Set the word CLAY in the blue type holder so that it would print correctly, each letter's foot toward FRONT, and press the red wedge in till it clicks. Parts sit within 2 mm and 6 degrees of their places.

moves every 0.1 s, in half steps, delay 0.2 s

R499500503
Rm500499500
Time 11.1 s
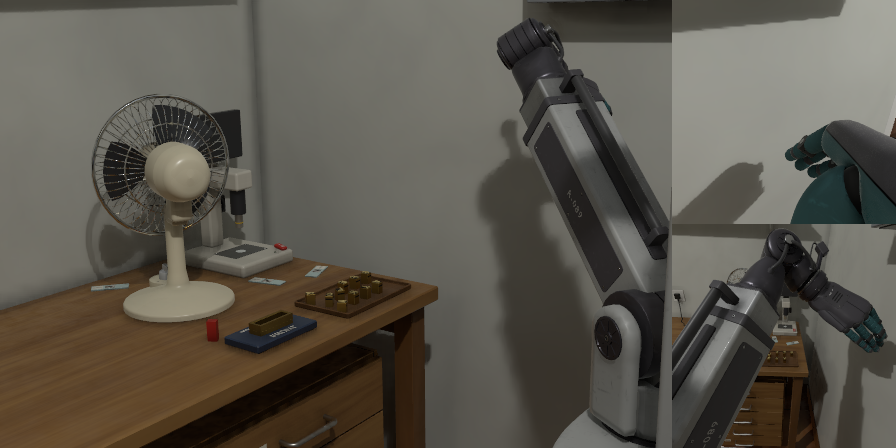C513 R600551644498576565600500503093t515490622i521603619m504605623r487605619l472601598e579532591

Ri498500500m500485501r500493502l500498501
Ri496500500m500461494r500464501l501481507
Ri495500500m501443477r501442485l504457503
Rm502450466r503440464l509440482
Rm502472471r504463462l509453467
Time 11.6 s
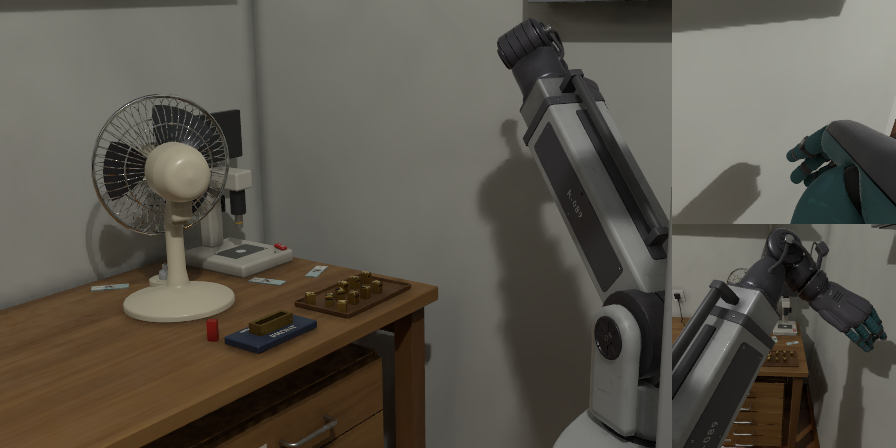C513 R600550644498576565600500503079t515490622i517603619m504565617r487569620l473580605e579532591

Rr503485473l507476471
Rm501497494l502495488
Rr500499495l502498494
R494504502499498498500t500504500i499497501m500499499r500499497
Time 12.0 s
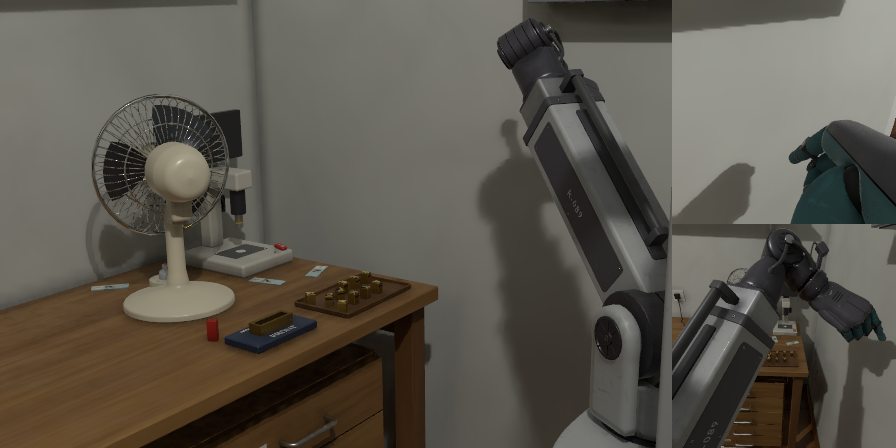C513 R600550644498576565600500503065t515490622i516603619m506537588r491532581l481533574e579532591

R488508502497496497500t500508500i499494502
R475514503492492495500t500510500i500491503
R464522506489486494500t500510500i500490503r500500499
R451532506486480491500t500510500i500490502
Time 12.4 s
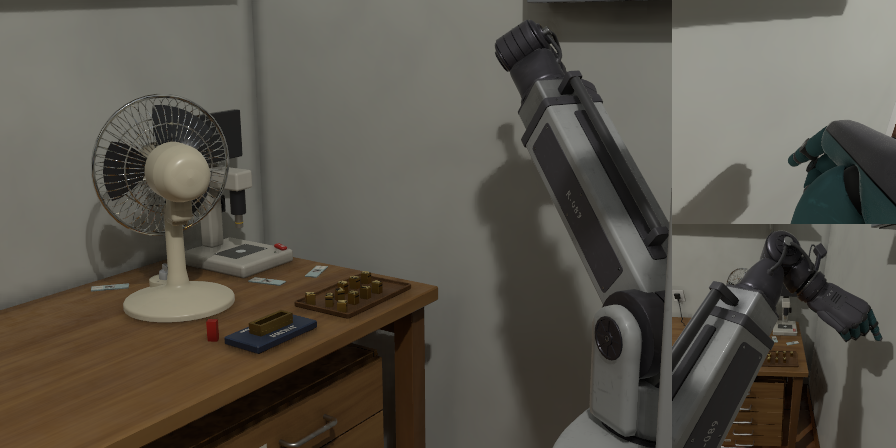C513 R598552644498578563600498506054t515498622i515597620m506536587r491531578l482532571e578533592

R440538506482474486500t500511500i500490502
R433542504479472485500t500510500i500489501
R429544504478470483500t500508500i500489501
R426544503478470483500t500506500i500489500
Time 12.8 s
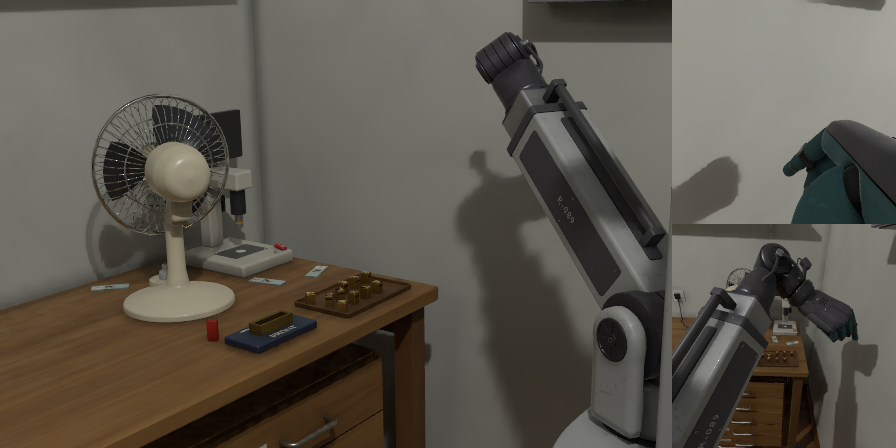C513 R586560644496585552597490523035t515510622i515584623m506536587r491531578l482532571e570537592

R427544500479470485500t500504500i500490500
R426544498479470485500t500505500
R428542498480470482500t500507500i500495500
R428542498480470482500t500508500
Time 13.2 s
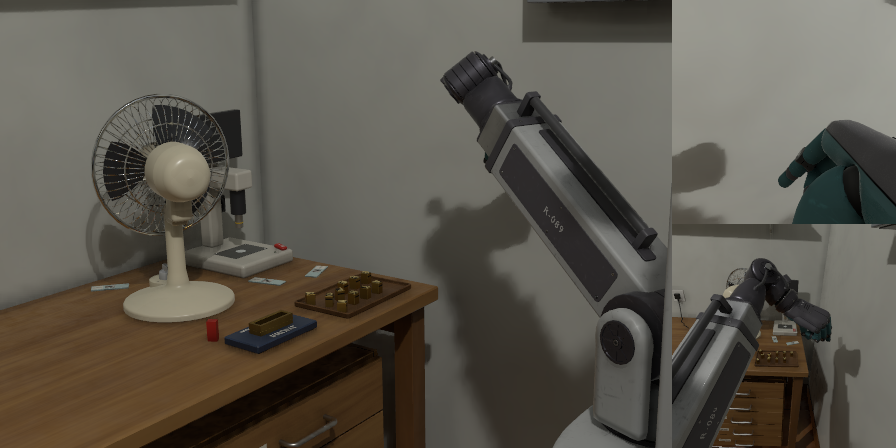C513 R571569644498593538588483545022t515517622i515571623m506536587r491531578l482532571e560543593

R428542496480470482500t500500499i500498500
R426544497478470483500t501505498i501491498m500499498r500500498l501500499
R426542497480470482500t500503500i499500500m499500500r499500500l500501500
R423542495480470482500m500501500r499500500
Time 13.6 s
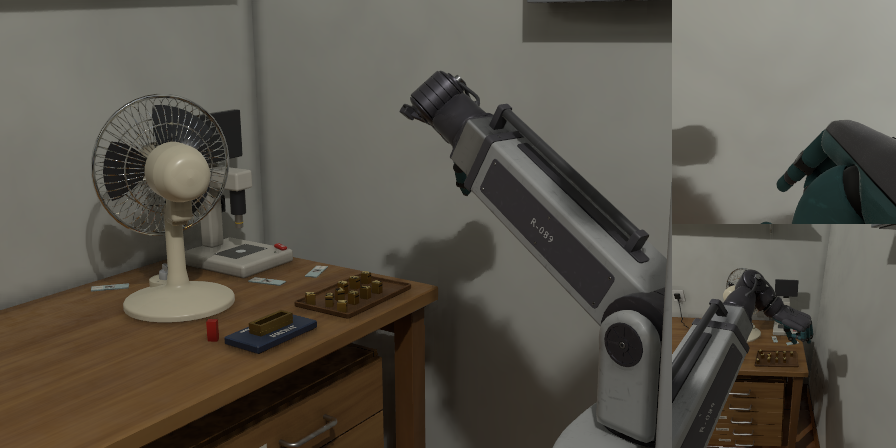C513 R556578642505597524573480565014t515522621i516566623m506536587r491531578l482532570e549549593

R423542495480472482500m500501501r500500501l500500501
R420542499482472481500
R417542502481472479500
R413542504481472479500l501500500
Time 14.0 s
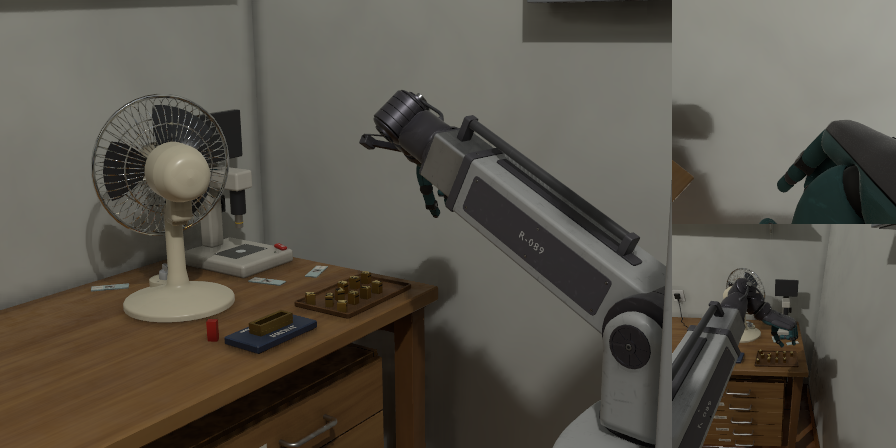C513 R540587641516598513555480581012t515525622i515569623m506537587r491531579l481532571e536554594

R408544506479472480500r500500499
R402546508481472479500
R399548511481472479500
R396552514481474479500
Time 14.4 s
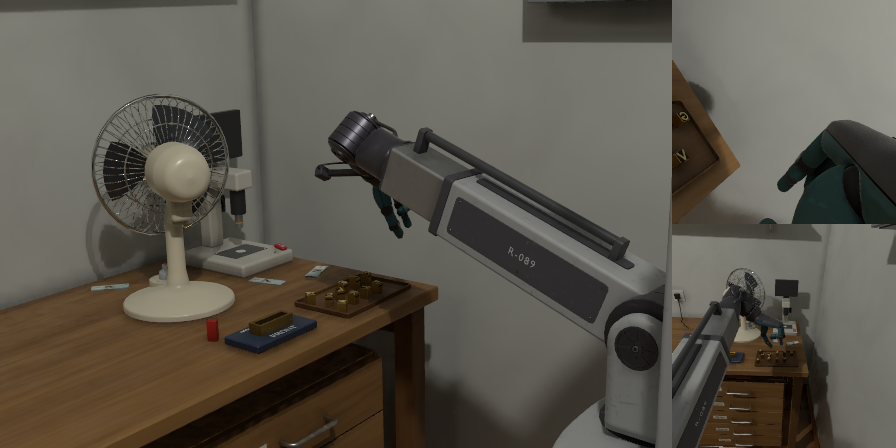C513 R522596641530595504535485593012t515526622i515569623m506537587r491531578l482532571e518560598

R398554518482478481500
R405554520485480482500
R419552518487484484500
R437548516489488487500
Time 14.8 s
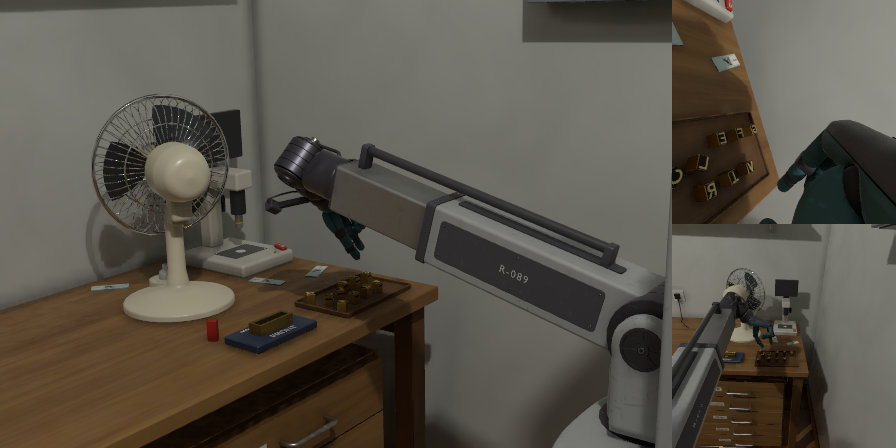C513 R501607644545589498517494598012t515526622i515569623m506537587r491531578l482532571e497569603

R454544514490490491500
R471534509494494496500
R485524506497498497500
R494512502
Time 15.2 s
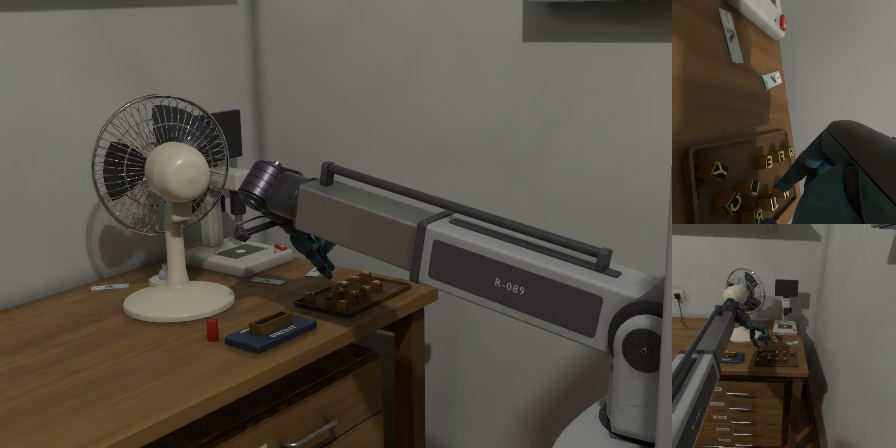C513 R491616647552585495510499600012t515526622i515569623m506537587r491531578l482532571e485576608

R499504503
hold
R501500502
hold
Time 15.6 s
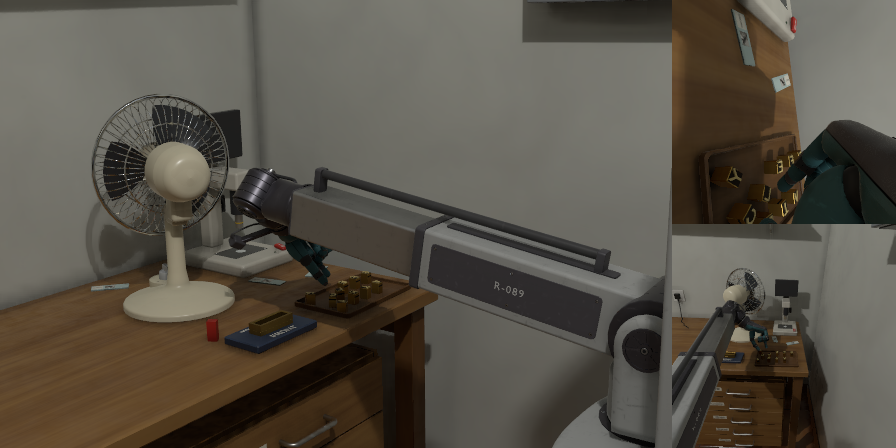C513 R490618647553585495509500600012t515526622i515569623m506537587r491531578l482532571e484578608

hold
R503496501503500503500
R510494498506502504500
R519494493507506506500
R521498492503508503500
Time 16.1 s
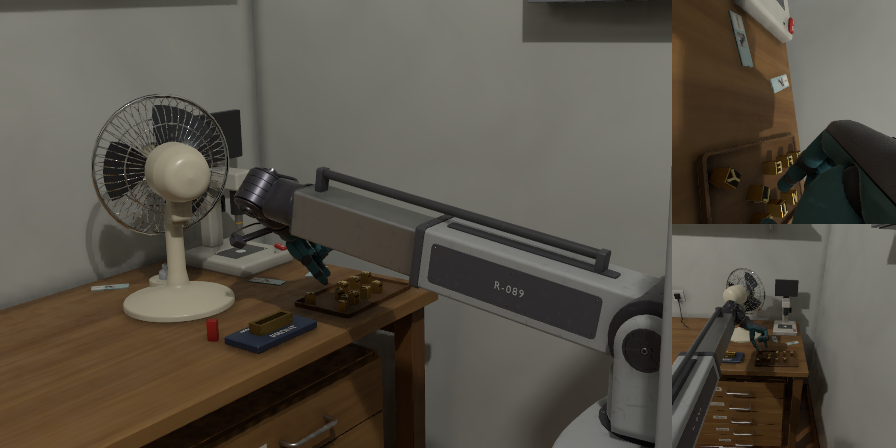C513 R491617647551586497510498599012t515526622i515569623m506537587r491531578l482532571e486577607

R515502494497506497500
R508506499493502494500
R504506500494502496500
R503504501497502497500
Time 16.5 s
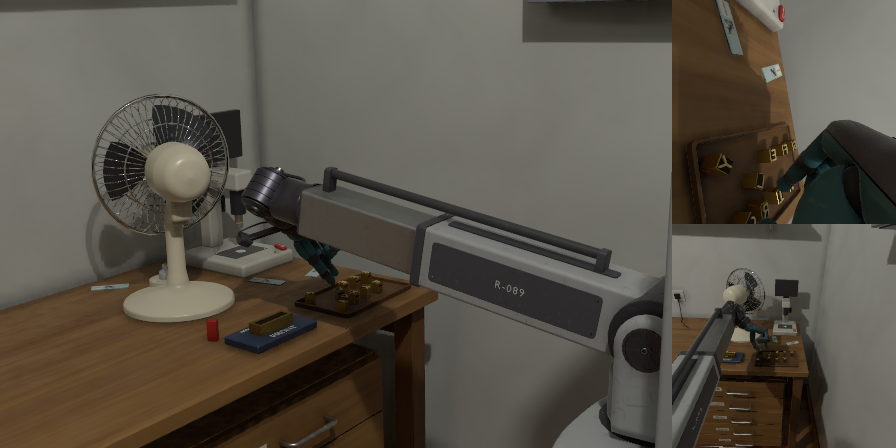C513 R494617645551586494514498599012t515526622i515569623m506537587r491531578l482532571e488577607

hold
hold
R500500500t500501500i501498500
R504506499
R509512495498498501500t500506499i501493499m500499498r500500498l501500499
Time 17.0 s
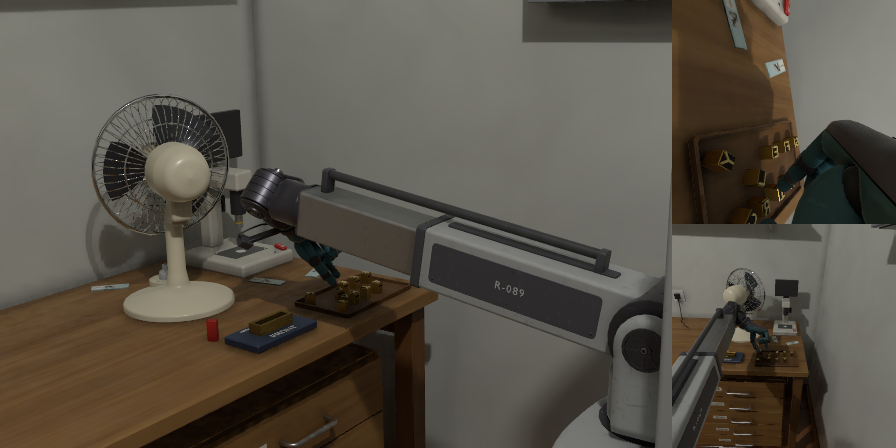C513 R494618645553585493515500599012t515526622i515569623m506537587r491531578l482532571e487578607

R514522492t500502500i500498500m500499500r500500499l501500500
R518528491500498500500t500502500i500498500
R514526492t500503499i500497499m500499498r500499497l501500498
R507518495t499500500i500501500m500501500r500500501l500500501
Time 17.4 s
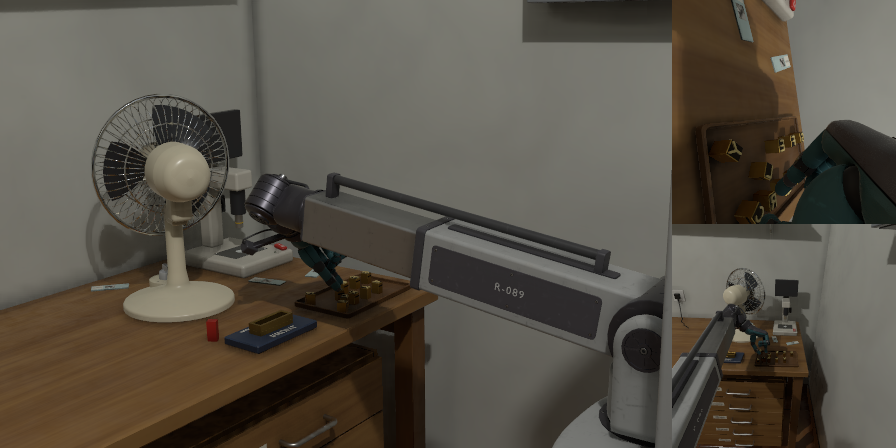C513 R497622643552585493513500599006t515529622i516565623m506536587r491531578l482532570e490581605

R502516499r500500501
R500516500t500499501
R500514500t501498501m500500501
R500512500t501500500i499502500
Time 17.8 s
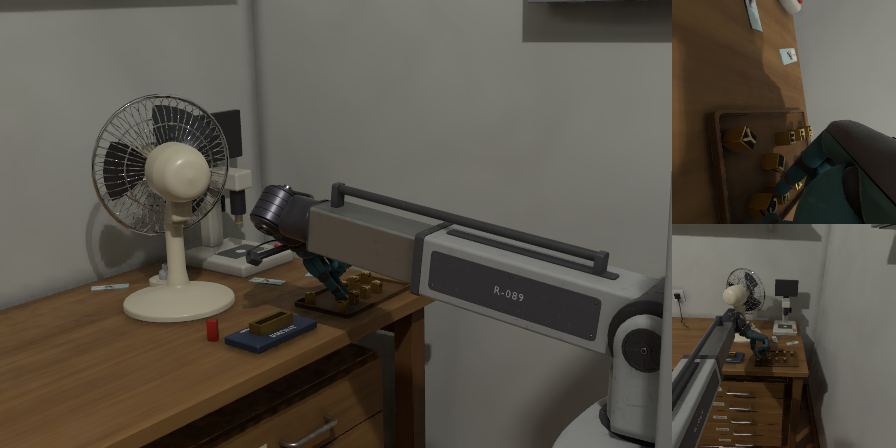C513 R498626643553585493513500599005t514531621i516565623m506537586r492531578l482532571e491584605

Ri500499500
Rt502502500m500499499r500500498l501500499
R499502498m500498496r500499496l501500497
R499502498t502502500i500498500m500498496l502499496
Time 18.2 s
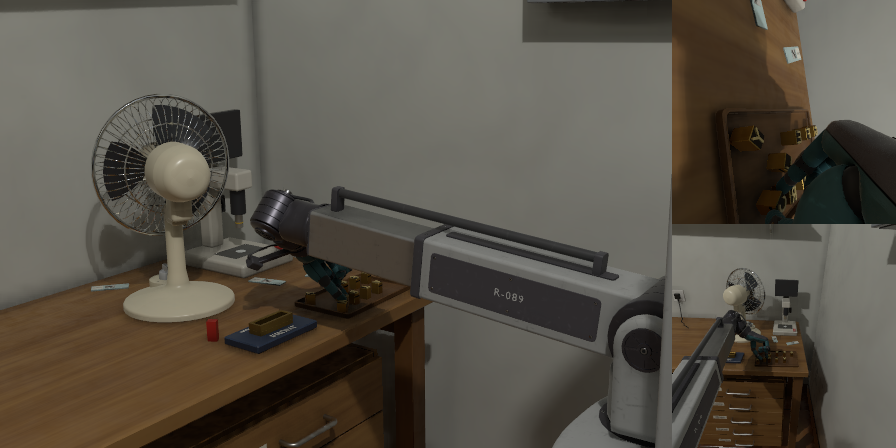C513 R498627643552585493513500599001t513534620i515565623m506536587r492531578l482532571e491585605

Rt502502500i500496499m500498496r500499496l501499496
Ri500495499m500499496r500499496l501500497
Rm500499496r500499496l501500498
Rt502502500r500499496l501500498
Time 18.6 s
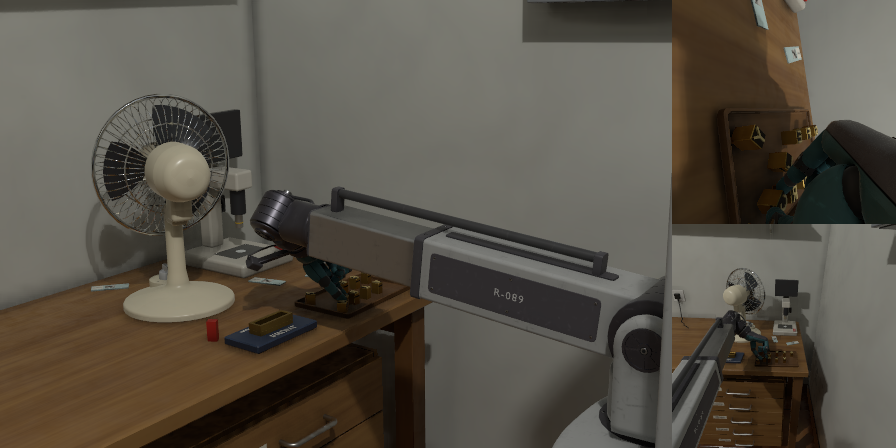C513 R498627643552585493513500599000t513536621i515565622m506534582r492530574l483531565e491586604

Rm500500497r500500497
R500500500r500500497
R500494500
R500484500
R501472502
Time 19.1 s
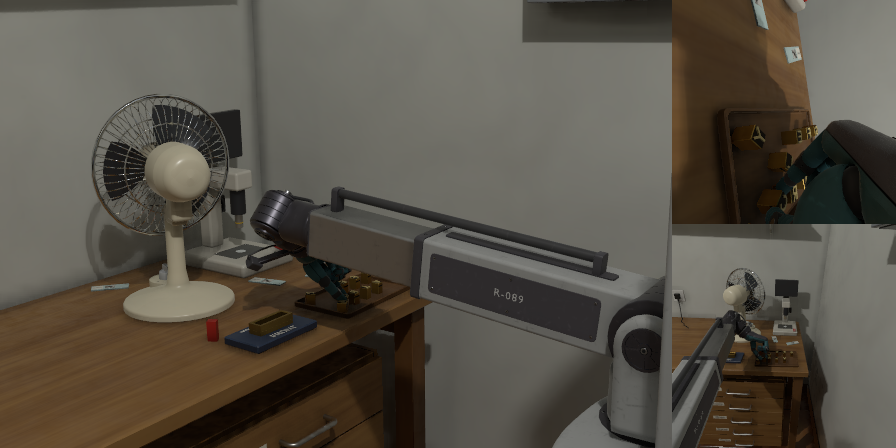C513 R498627642552585493513500599000t514536621i515565622m506534578r492529571l483531563e491585604

R501464502
R501470502
R499480503
Rt499503499i500497500m500500501r500500499
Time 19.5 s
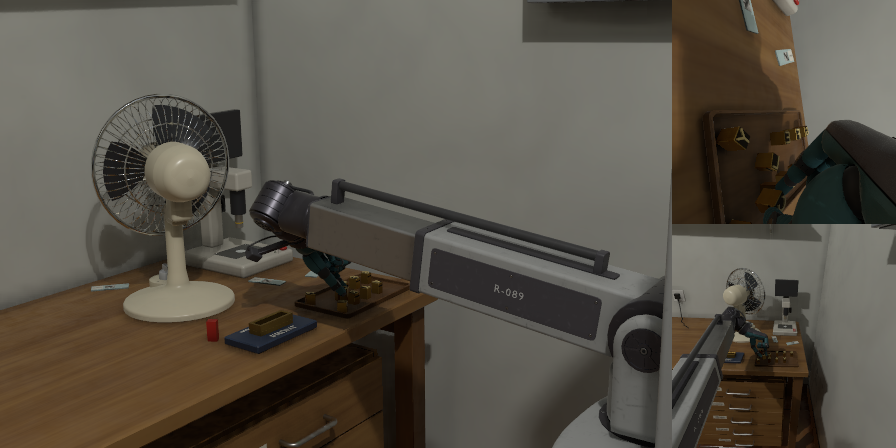C513 R498621642552585493513500599000t515535621i515564622m506534578r492529570l483531563e491580604

R501496502
hold
R500500500t500504499i501496499
R500500500
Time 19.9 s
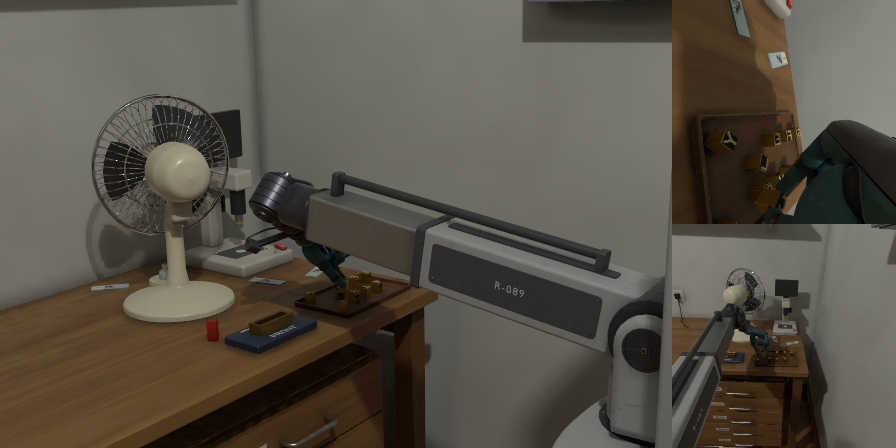C513 R498619643552585493513500599000t514535621i515565623m506534578r492529570l483531563e491579604

R500492500501498502500
R497484499503498503500
R496480495509496507500
R495478491515492511500
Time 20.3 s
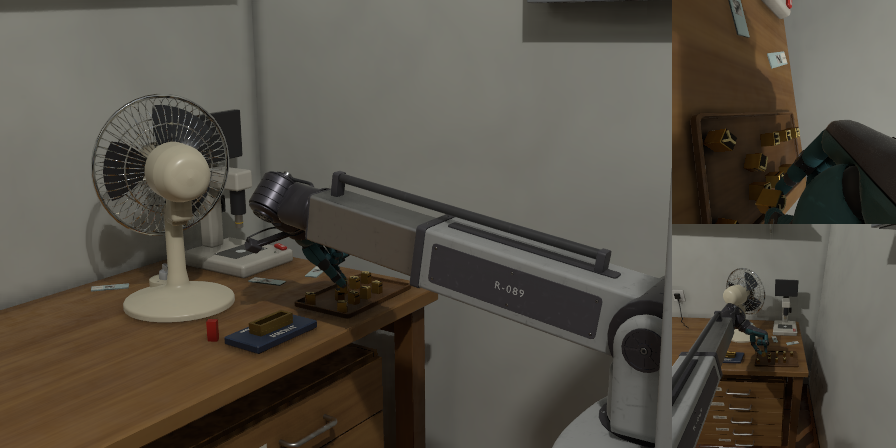C513 R498618642552585494513500599000t514536621i516564622m506534579r492529570l483531563e492577604

R492478486522488517500
R489478483525486520500
R486482480525482520500
R484484476526478518500
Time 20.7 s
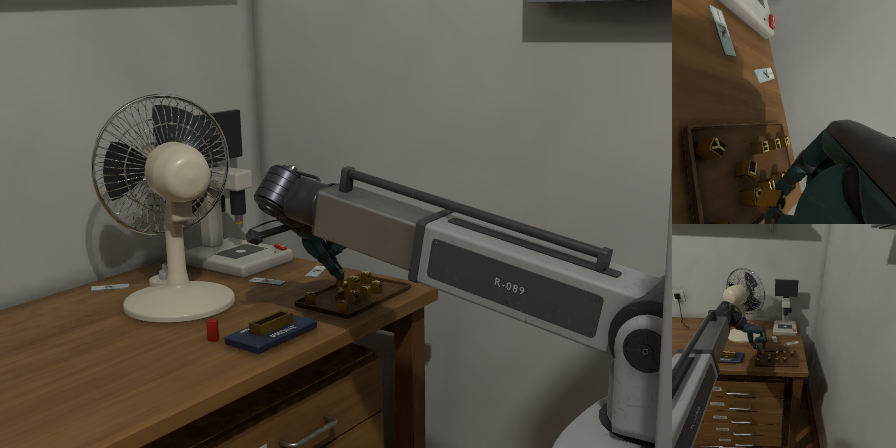C513 R496614640543590508507488599000t514536621i516564622m506534579r492529570l483531563e497575594

R480486471522474513500
R474486467520470507500
R469488465515466501500
R468492463509464495500
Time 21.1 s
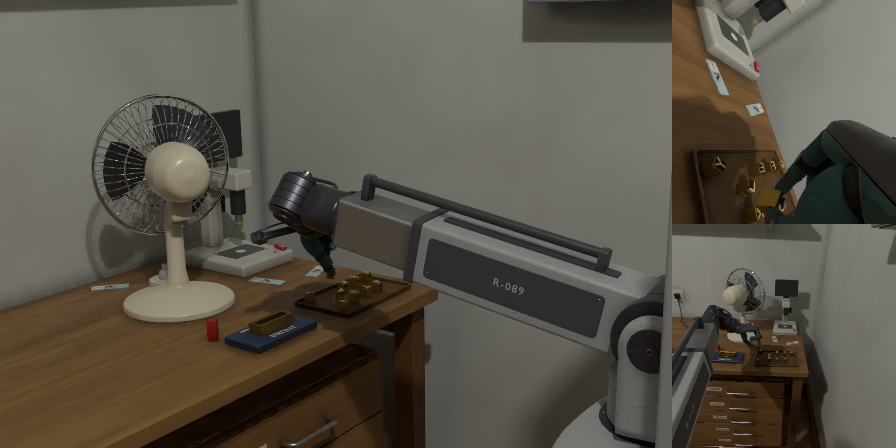C513 R492610636530591530492471596000t513536621i516564622m506534579r492529570l483531563e504577581

R469496465502464489500
R471496464498466484500
R472498466495466481500
R472500466493466481500
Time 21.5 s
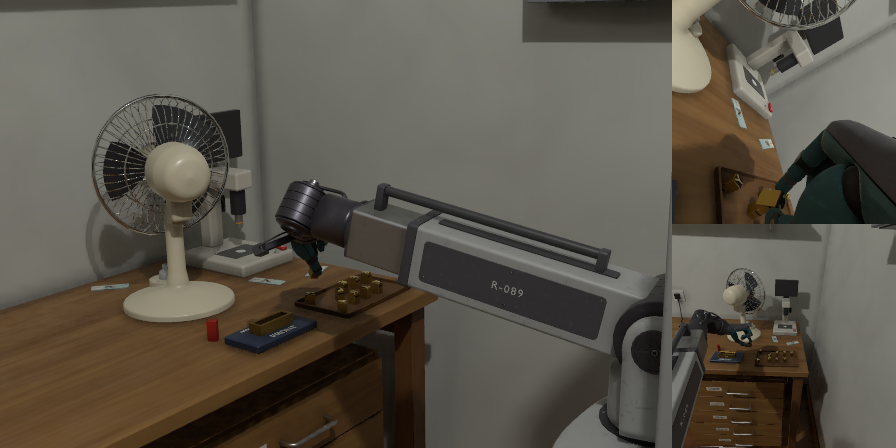C513 R485608628526587542467468589000t513536621i516564622m506534579r492529570l483531563e506577572

R473502470490468480500
R476504471489470478500
R477508473488472479500
R478508472488472479500
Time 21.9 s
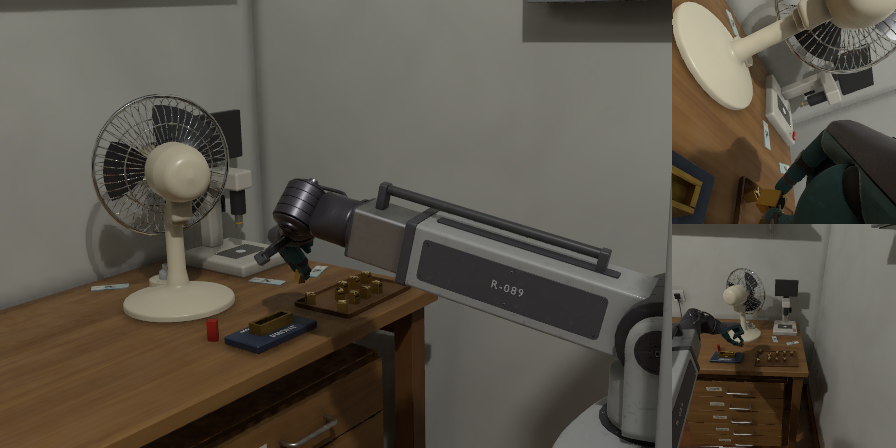C513 R479608621529585543443479579000t513536621i516564622m506534579r492529570l483531563e505575569

R482510477488476481500
R484510481487478484500t501505499i500496500m500500499
R488512485489484487500
R491514488491486488500
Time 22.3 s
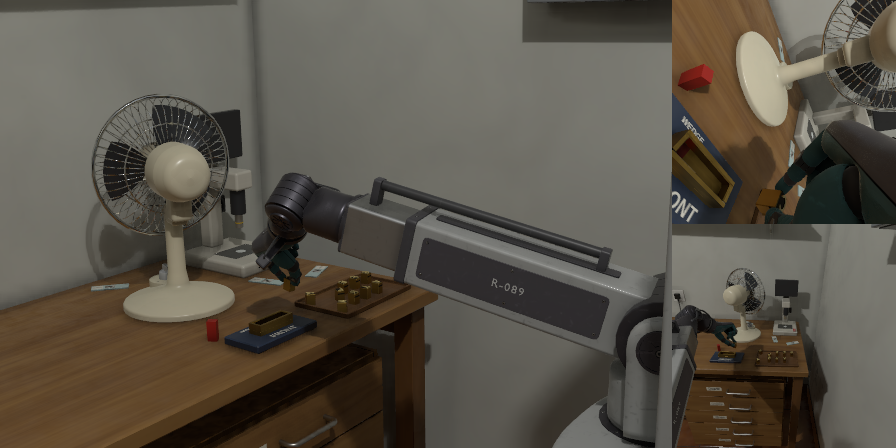C513 R475610615534584543427495568000t514536621i516564622m506534579r492529570l483531563e503573568

R493516492
R497514497497496497500
R500508500
hold
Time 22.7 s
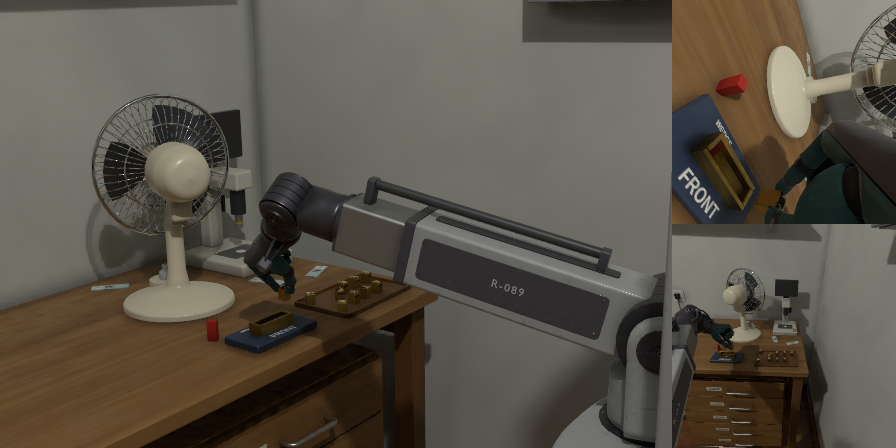C513 R473613612536584541421503562000t514536622i516564623m506534578r492529570l483531563e501574568

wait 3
R499500503
R500500504
hold
hold
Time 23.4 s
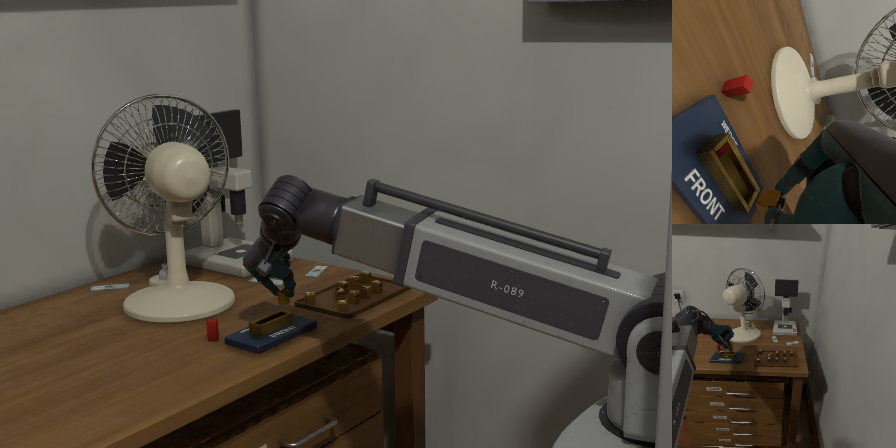C513 R473614612536584541421504561000t514536622i516564623m506534578r492529570l483531563e501575568

hold
R499504503
R497510503
R493516505502504499500
R491518505
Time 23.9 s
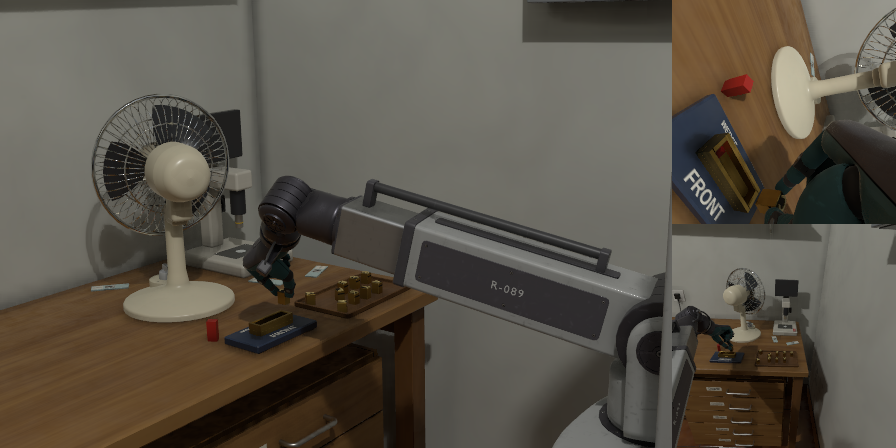C513 R473615613536584541421504561000t514536622i516564623m506534578r492529570l483531563e501575569

R493514505502504499500
R495510504
hold
hold
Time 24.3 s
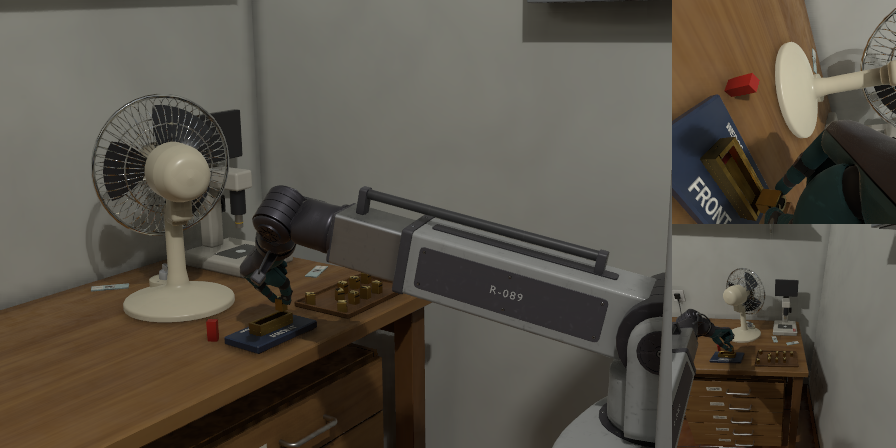C513 R472618613538583541423503564000t514536622i516564623m506534578r492529570l483531563e499578569

hold
R501502502
R501506504499500498500
R501506504
R501506502
